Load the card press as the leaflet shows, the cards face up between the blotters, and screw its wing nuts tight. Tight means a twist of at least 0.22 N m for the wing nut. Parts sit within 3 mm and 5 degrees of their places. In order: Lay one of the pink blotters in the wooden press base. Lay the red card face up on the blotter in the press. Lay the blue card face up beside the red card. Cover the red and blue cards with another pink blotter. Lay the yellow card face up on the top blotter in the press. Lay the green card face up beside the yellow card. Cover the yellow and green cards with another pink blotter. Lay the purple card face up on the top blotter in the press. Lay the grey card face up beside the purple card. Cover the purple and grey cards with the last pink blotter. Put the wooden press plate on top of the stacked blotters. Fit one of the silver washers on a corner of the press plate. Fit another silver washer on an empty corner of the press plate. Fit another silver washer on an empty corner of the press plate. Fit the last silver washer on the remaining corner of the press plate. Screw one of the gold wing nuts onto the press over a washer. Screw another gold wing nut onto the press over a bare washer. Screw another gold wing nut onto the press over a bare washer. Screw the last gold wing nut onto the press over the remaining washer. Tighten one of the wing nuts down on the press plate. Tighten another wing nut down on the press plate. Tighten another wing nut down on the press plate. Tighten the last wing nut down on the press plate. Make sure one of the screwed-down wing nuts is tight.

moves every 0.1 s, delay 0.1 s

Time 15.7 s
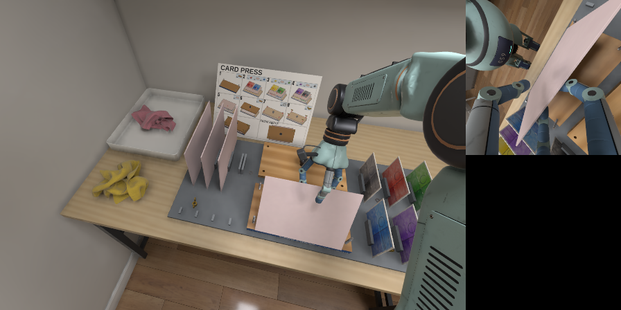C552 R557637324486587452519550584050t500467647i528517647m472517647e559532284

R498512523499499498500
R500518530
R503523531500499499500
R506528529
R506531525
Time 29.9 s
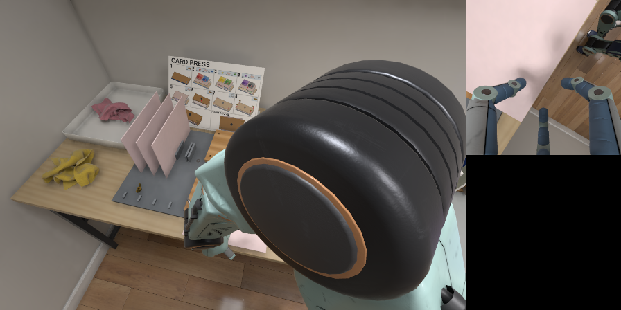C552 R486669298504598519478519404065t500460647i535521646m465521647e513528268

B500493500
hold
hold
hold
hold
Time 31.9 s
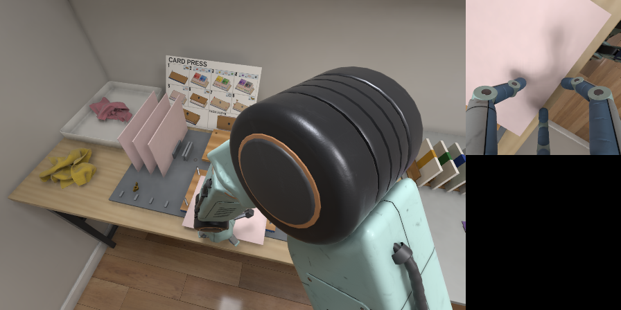C552 R490674310504598518479519404065t500460647i535521646m465521647e515534276

R504500513
R504500512
R502500509
R501500506
hold
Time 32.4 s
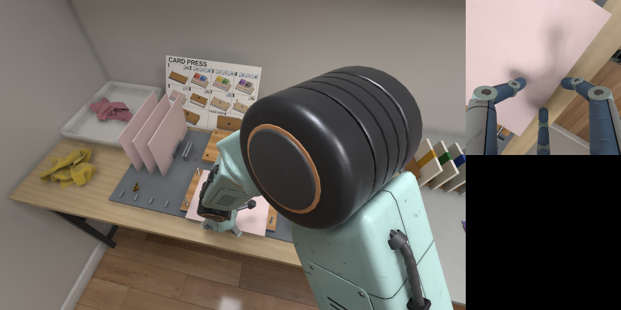C552 R491674315504598518479519404065t500460647i535521646m465521647e516534278

hold
R500500501
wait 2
R501500502
R502500505
R502500506
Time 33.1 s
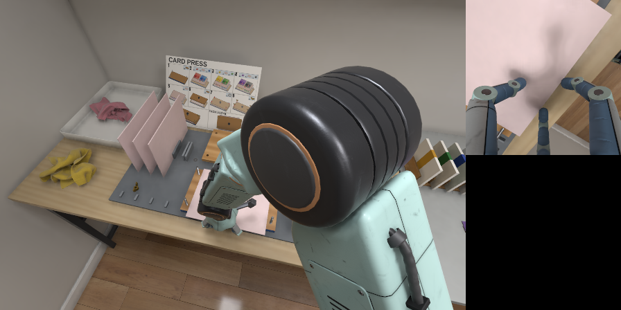C552 R491674317504598518479519404065t500460647i535521646m465521647e517535279

R501500505
hold
hold
hold
R500497499t500512500i490494500m510494500
R500494498500501500500
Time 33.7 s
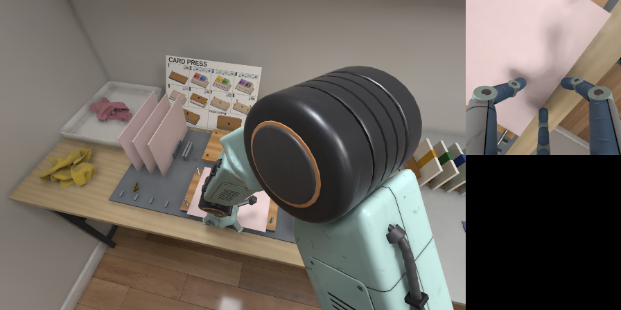C552 R492674318504598518479519404065t500460647i535521646m465521647e517535279

R502489498500505500500t500512500i490494500m510494500
R505484500500511500500t500503499i497498499m504498499
R513483505499522501500t500507498i492495497m509495497
R519485510499532501500t500502499i498498499m502498499
R525488513499540501500t500506499i493495498m507495498
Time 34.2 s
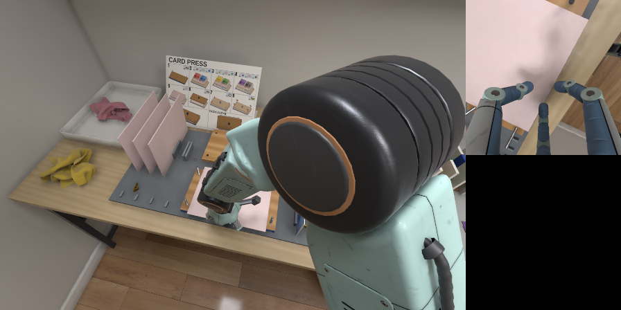C552 R496667319508598516455518412035t500475646i522513645m478513645e522530276

R527490515499543501500t500499501i501500502m499500502
R528490516499545501500t500502500i497499500m503498500
R528490515500545501500t500497501i502502502m498502502
R528491515500545501500
R528491515500545502500i502501501
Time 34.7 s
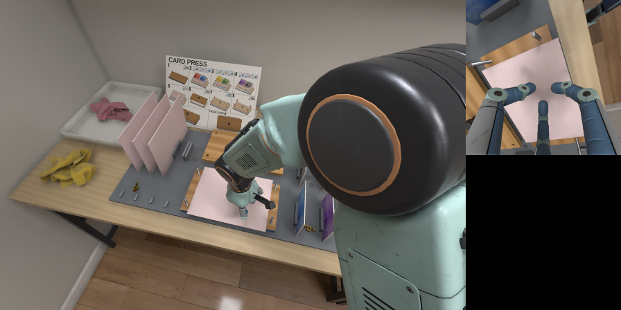C552 R511661327514599505405515473031t500476646i520512646m480512646e530530279

R529490516500545502500
R529490515501545501500m499500500
R528491515501545501500
R528490515501545501500
R528491515501544501500
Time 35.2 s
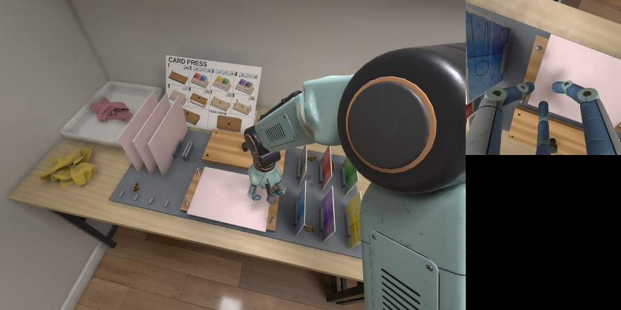C552 R526656335510599495417511555034t500475646i522513647m478513647e540530282

R529491515502545500500
R530490515502545500500
R529490515502545500500
R528491515502545500500
R528491514502545500500
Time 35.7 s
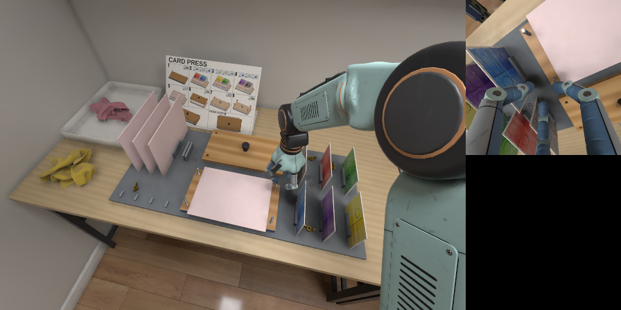C552 R540651342504600492479508597035t500475646i522513647m478512647e547531283

R528492514502545500500
R529493514502546499500
R529495515502545499500
R528496515502544499500
R528497514502544498500
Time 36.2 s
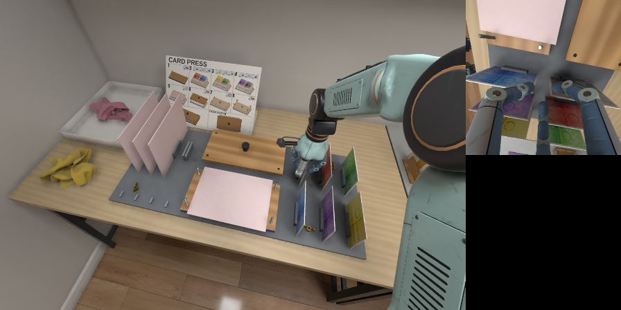C552 R557647351498600496567505574035t500475646i522513647m478512647e557532285

R528498514502545498500
R529499515501545498500
R531500516501542498500
R535499518501537498500
R537500519501530498500
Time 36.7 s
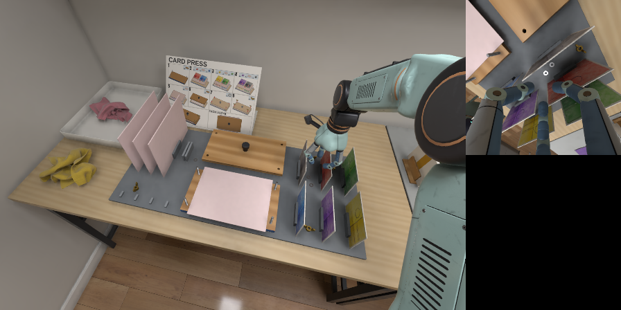C552 R571646359498600499600502509035t500475646i522513647m478512647e562536288

R531500516500518499500
R522500511500509499500
R511500506
hold
hold
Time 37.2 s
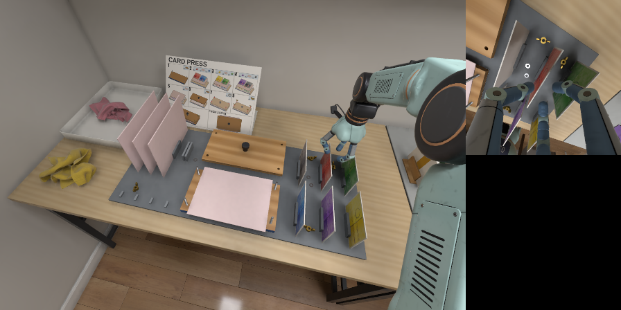C552 R586646366500600499597500477035t500475646i522513647m478512647e568542292

hold
hold
R500506500t500504500i496497500m505497500
R500514500
R499520499501499500500t500504500i496497500m505497500
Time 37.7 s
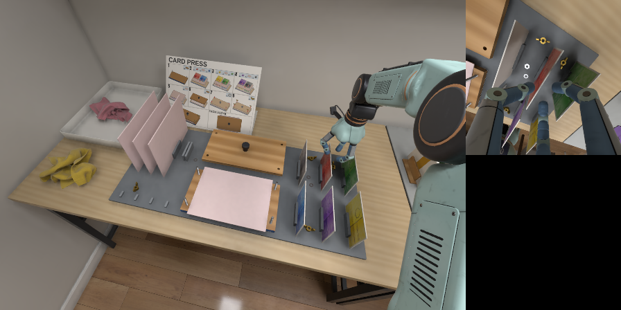C552 R586648366500600499597500477028t500477646i519511647m481511647e568543293

R499522500t500504500i495498500m505497500
R500518500t500504500i495498500m505497500
R500513500t500504500i495498500m505497500
R500506500t500504501i495497500m505497500
Rt500504501i495497500m505497500
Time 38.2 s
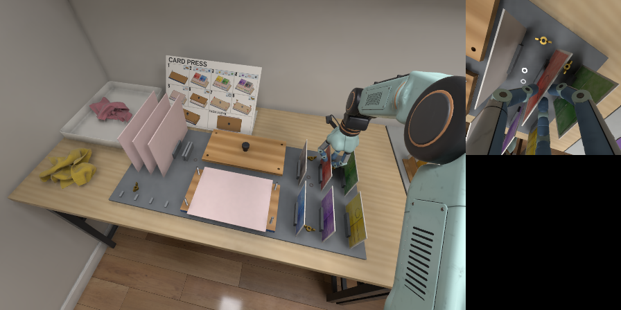C552 R585657366500600500598500478015t500483647i513508647m488507647e569546295

Rt500505500i495497500m505497500
Rt500506499i495497499m506497499
Rt500506499i495497499m506497499
Rt500503500i495497500
Rt500501500i499499500m502498499
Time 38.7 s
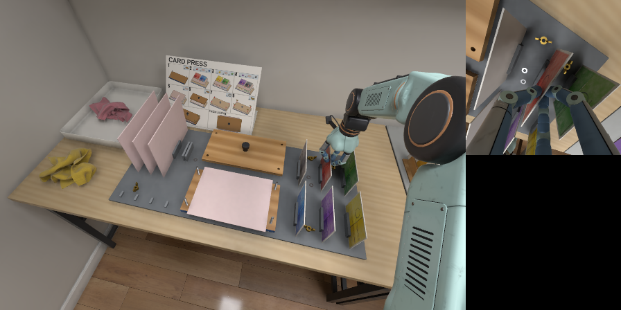C552 R585657366500600501598500478002t500489647i507505647m494504648e569546295

Rt500504498i495497497m506496496
Rt500508495i491495493m510494493
Rt500510494i489494492m512493492
Rt500509495
hold
Ri490494494
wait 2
R500498500
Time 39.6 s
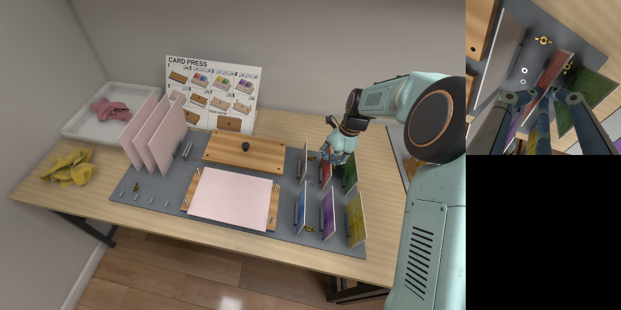C552 R585657366500600501598500478000t500490646i506504646m495504646e569546295

R500494500
R499486500
R498477500
R491468498501500501500
R483460496501500503500
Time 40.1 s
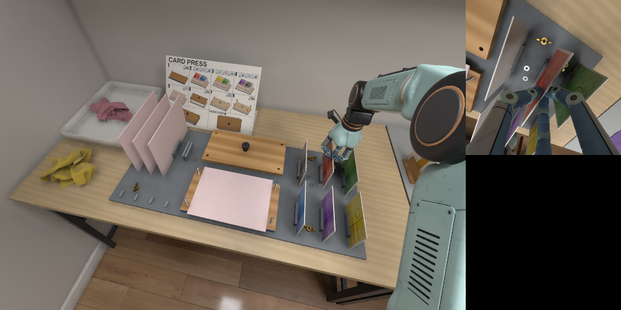C552 R584649366500600501598500478000t500490646i506504646m495504646e568544293

R474454494501500504500
R466453493502500505500
R460462491502500506500
R455474490502500506500
R450492489502500507500
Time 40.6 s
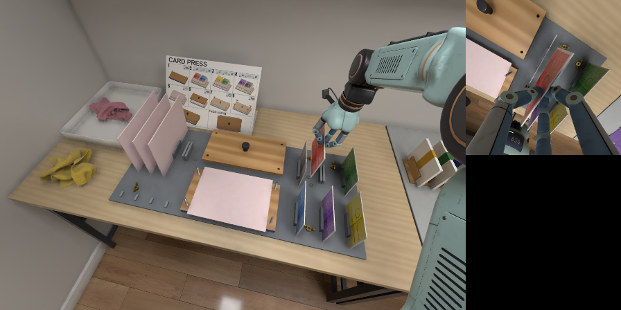C552 R567627362491600505597509478000t500490646i506504646m495504646e562530282

R445506489503500509500
R443514488503500510500
R443517487502500509500
R442518487502499509500
R442518488502499510500
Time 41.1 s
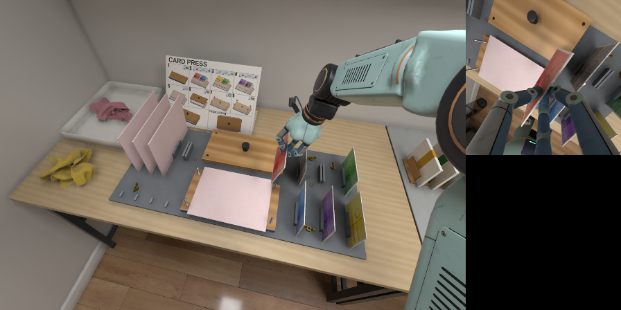C552 R533632355475596510594526480000t500490646i506504646m495504646e552525276

R442518487501500510500
R442518487501500510500
R442518488500500510500
R442519488500500509500
R445518489500500507500
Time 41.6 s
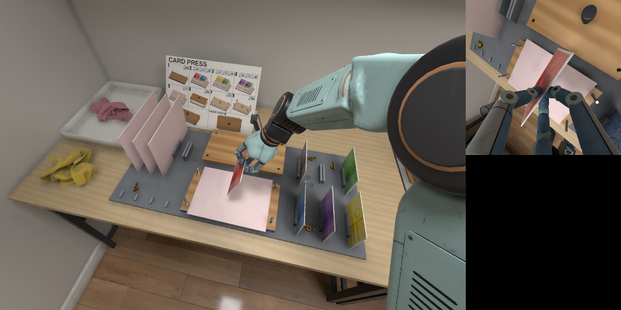C552 R501642348459591510589542480000t500490646i506504646m495504646e543527279

R449516489500500506500
R461512492
R474509495
R487504498
hold
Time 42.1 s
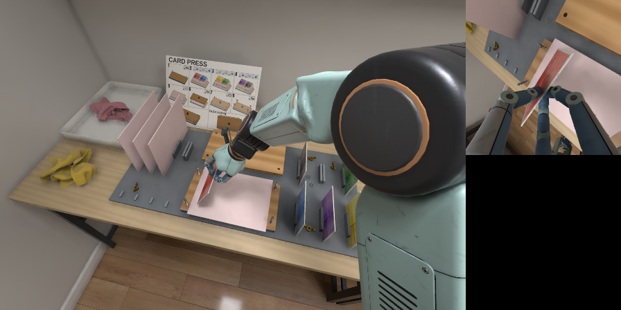C552 R483647344455589510586546480000t500490646i506504646m495504646e535530281

R500500500500500501500
hold
hold
R496505499500499500500
R493510499500498500500
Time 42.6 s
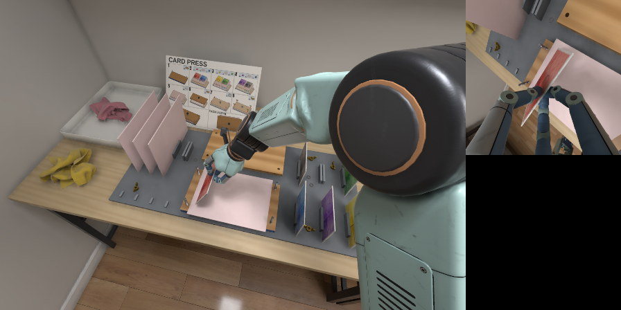C552 R482647344454588510586547480000t500490646i506504646m495504646e535530281

R493513499500498500500
R495512500500498500500
R497510500
R499506500
hold
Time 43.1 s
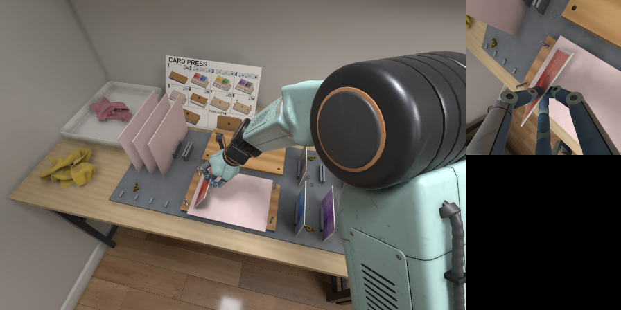C552 R480654343454588509587547483000t500490646i506504646m495504646e533534285

hold
R500501500
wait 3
Rt500504498i495497497m506496497
Rt500501500i499500500m501500500
Rt500498500i502501500m498501500
Rt500496500i504502500m496502500
Rt500489500i509505500m489506500
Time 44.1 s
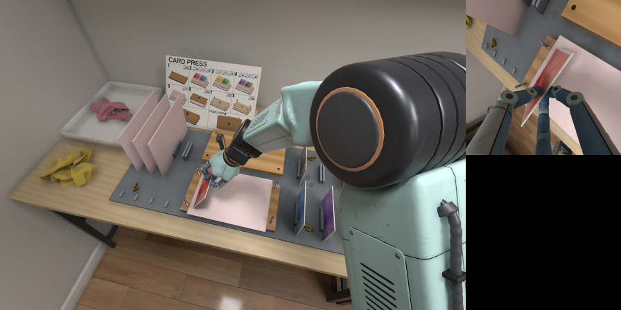C552 R480654343454588509587547483003t500488647i508505646m493505647e533534285

Rt500483500i513507500m484508500
Rt500489500m487507500
Rt500496500i507504500
hold
hold
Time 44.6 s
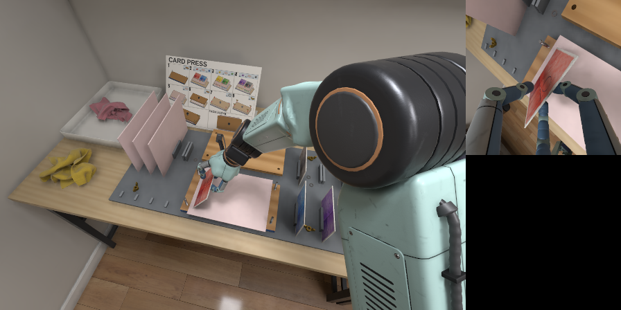C552 R480654343454588509587547483034t500474647i521512646m478513647e533534285

R503501499
R508503498500501500500
R513507497501502500500
R515511497
R516515497500501500500
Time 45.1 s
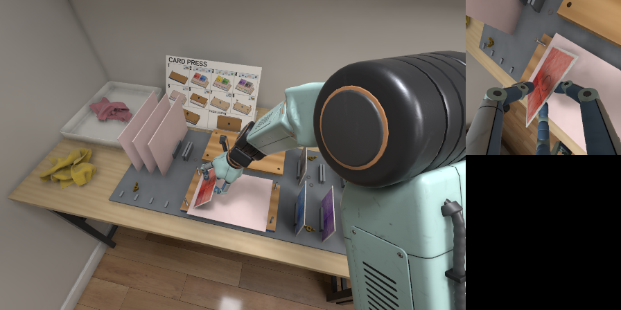C552 R484656342454588510586547482035t500475647i522513646m478513647e534534285

R515518496
R513519496
R512519497
R509518498
R506516499
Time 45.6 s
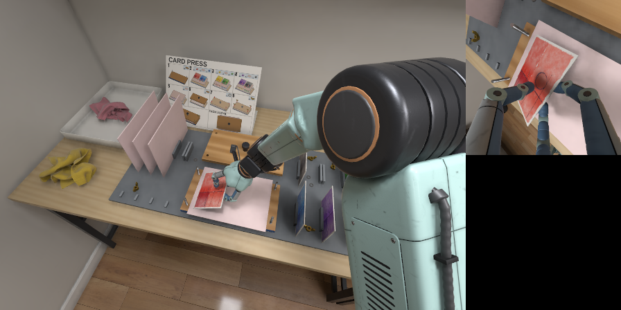C552 R491666341454588510586547481035t500475647i522513646m478513647e536539290

R504513499
R503510499
R502506500
hold
hold
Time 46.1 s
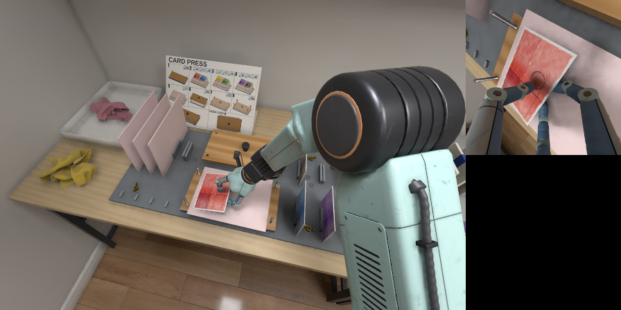C552 R493671341454588510586547481035t500475647i522513646m478513647e537542293

hold
R507496498
R513491496
R512484496
R507480498
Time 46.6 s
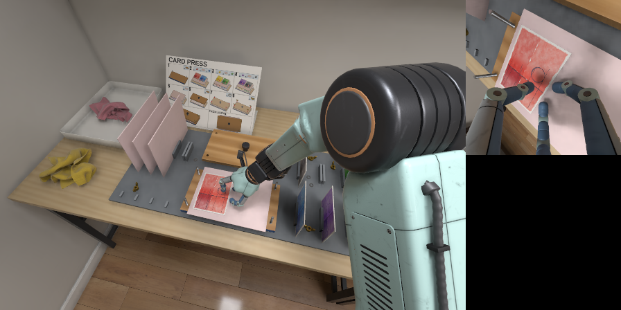C552 R497668339454588510586547481035t500475647i522513646m478513647e539538290

R503486499
R501495500
hold
hold
R497501503501493499500
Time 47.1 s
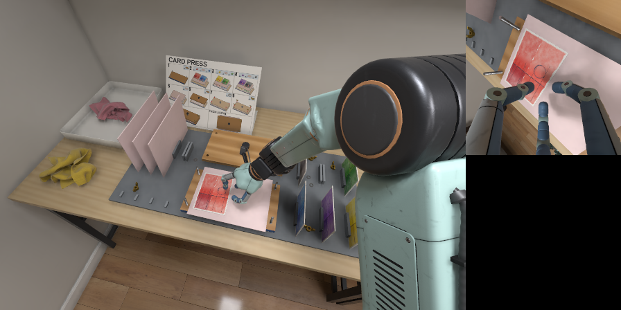C552 R498664339454588510586547481035t500475647i522513646m478513647e540536288

R495501507501484497500
R492502512502473495500
R489504516503464493500
R488505518503459492500
R487505519504455491500
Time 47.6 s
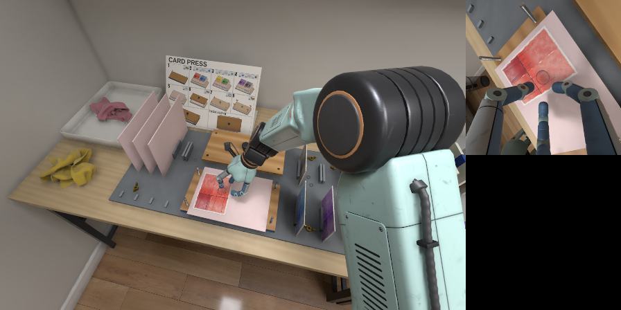C552 R493665345463593491587537532035t500475647i522513646m478513647e535544295

R487504518505455492500
R486504518505455493500
R485505520506456493500
R484505520506460493500
R487504516504469495500
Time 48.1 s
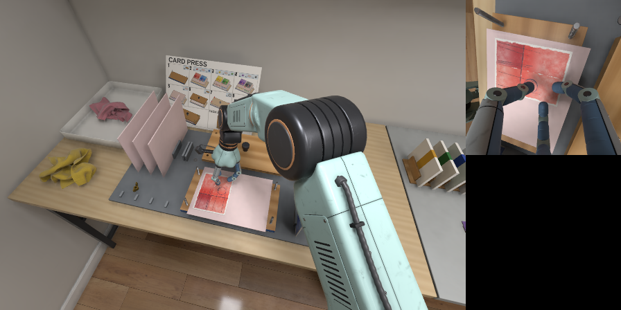C552 R486668355490598481538521590035t500475647i522513646m478513647e523560301

R491503511503480497500
R496502506502490499500
R498501501
hold
hold
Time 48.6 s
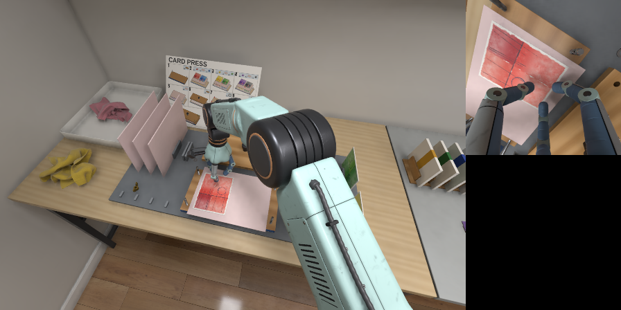C552 R484669358496598482521518596035t500475647i522513646m478513647e519564302

hold
R500501500
R501503500
R501505499
R500505499
R500505499
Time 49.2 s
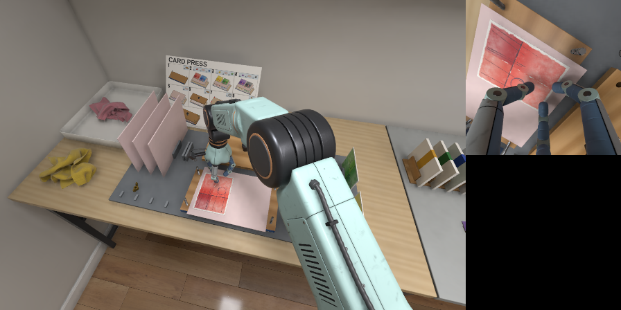C552 R484671358496598482521518596035t500475647i522513646m478513647e519565302

R500505499
R500505499
R500505500
R500500500
hold
hold
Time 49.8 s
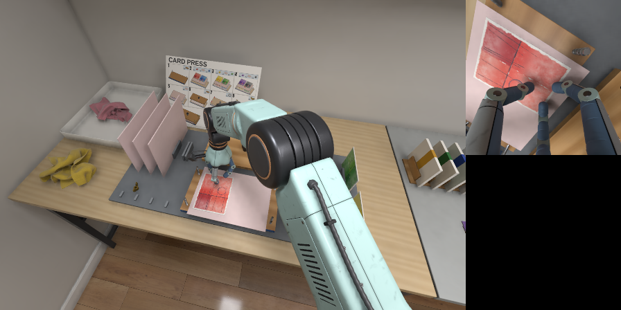C552 R484672358496598483521518596035t500475647i521512646m478513647e519565302

hold
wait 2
R500499502m501500500
R501498504
R502499507
R502501508
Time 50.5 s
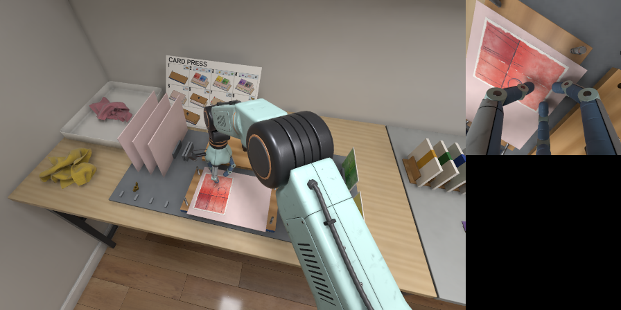C552 R484671360496598482521518596034t500475647i521512646m478513647e519566303

R501502505
R500502502
R500502500m499500500
hold
hold
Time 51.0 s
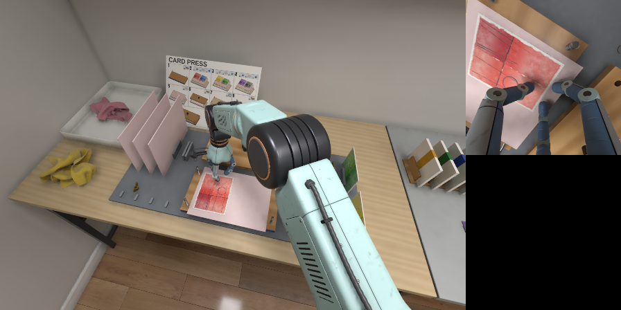C552 R484672361496598482521518596034t500475647i521512646m478513647e519568304

hold
hold
R500499499
R500499498
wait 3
R500498501
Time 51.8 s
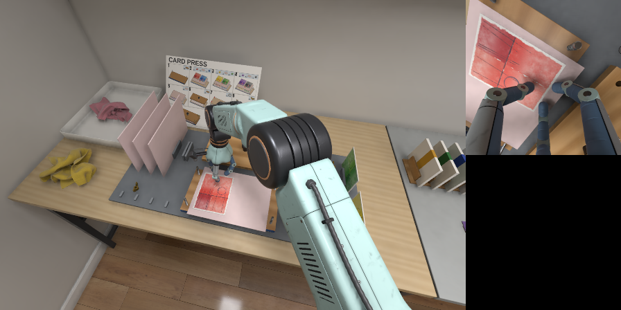C552 R484672360496598482521518596035t500475647i521512646m478513647e519567303

R501494501
R506488500501503499500
R513483497501509499500
R525481489502518499500
R536481482502526499500
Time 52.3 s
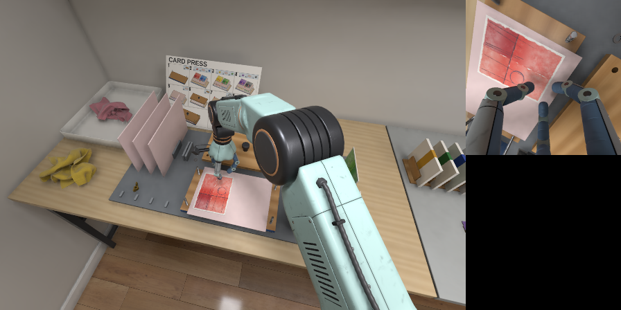C552 R488667360495599484530516594035t500475647i521512646m478513647e522562302

R545481476503532498500
R550483473503535497500
R550484471503536497500
R550485472502536496500
R551484472501537496500
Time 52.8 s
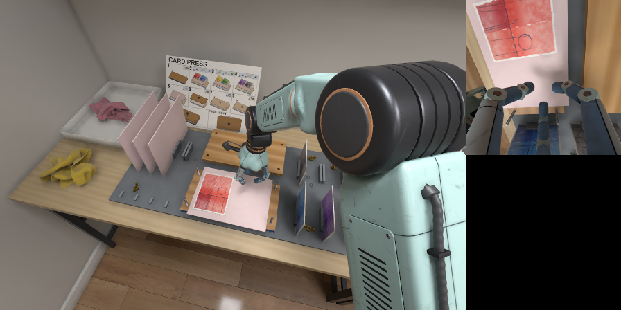C552 R517657345492600496584509553035t500475647i521512646m478513647e539535287

R551484472501537496500
R551485472500537495500
R550485472500535495500
R547486474499529496500
R543487477499522496500
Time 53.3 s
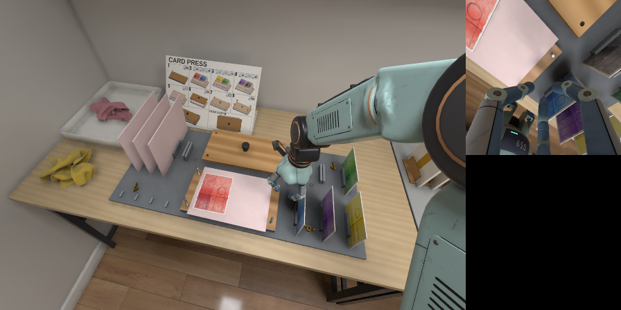C552 R544648330498600501599503490035t500475647i521512646m478513647e551522272

R532490483499512497500
R521493489499506498500
R511497495
hold
hold
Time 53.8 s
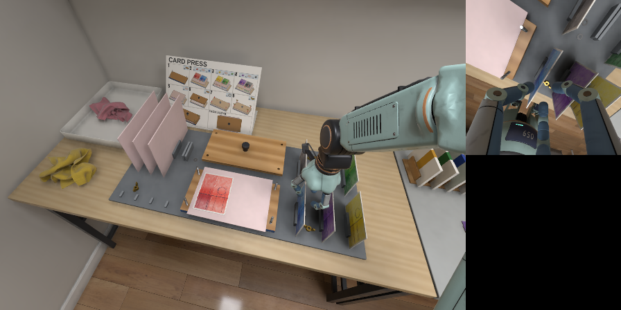C552 R555645325500600500597500478035t500475647i521512646m478513647e554519266

hold
R499507500t500505500i497498500m504498500
R499514500500499501500
R500520499t500505500i496498500m504498500
R500522499t500505500i496498500m504497500
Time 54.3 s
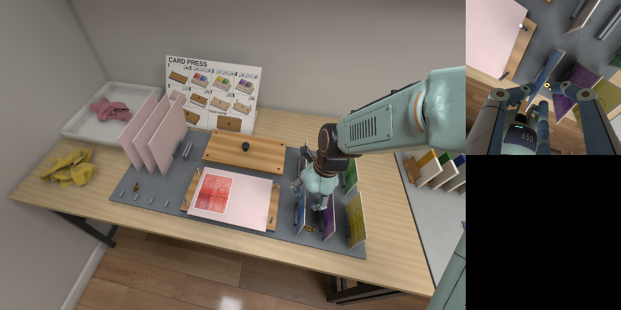C552 R554649325500600500598500479028t500479647i519511646m481511647e554520268

R499518500t500505500i496498500m504497500
R499512500t500505500i496498500m504497500
R500507500t500505500i496498500m505498500
Rt500505500i496498500m505498500
Rt500505500i496498500m505498500
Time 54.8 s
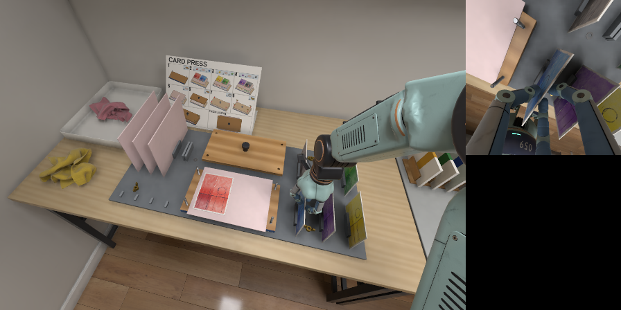C552 R554657325500600500598500479013t500487647i513508646m487508647e555524274

Rt500505500i496497500m505497500
Rt500505500i496497500m505497500
Rt500501500i496497500m505497500
Ri495497500m500499499
Rt500500499i495497499
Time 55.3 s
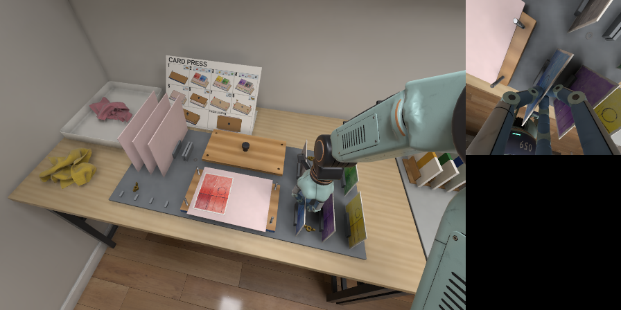C552 R554656325500600500598500479004t500490648i509506647m492506648e555524274

Rt500503499i498498499m502498499
Rt500506497i495496496m507495497
Rt500510496i492494494m511493495
Rt500511495i489493493m512492493
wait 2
R500497500
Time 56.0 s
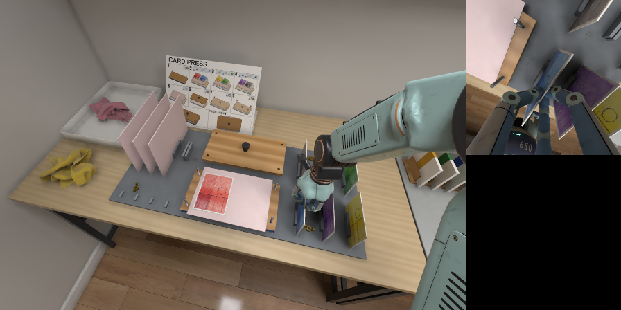C552 R554657325500600500598500479000t500491647i506505646m494505646e555524274

R500494500t500510495i490493494
R499487500
R497479501501500501500
R490470503502500504500
R481465505503500507500
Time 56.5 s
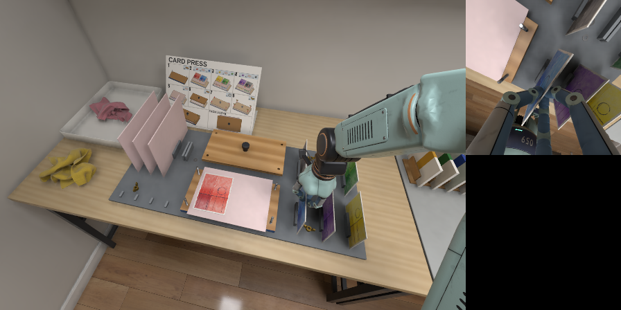C552 R553649325498600501598502479000t500491647i506505646m494505647e554521270

R470468509505500511500
R460474512506500515500
R454490513505500518500
R452507514503500519500
R453520515502500518500
